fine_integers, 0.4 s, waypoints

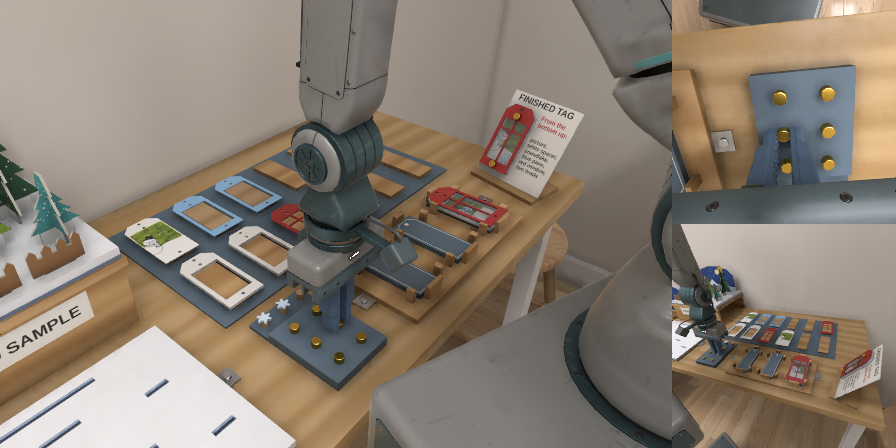R 352 142 25, 0 -1 -100, -33 94 -1, 10. Base. Camera -57 378 496, 71 -40 -58, -49 -87 1
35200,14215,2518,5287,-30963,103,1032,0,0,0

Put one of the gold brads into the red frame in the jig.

35735,13337,5261,5294,-30964,90,41,-24,0,-4
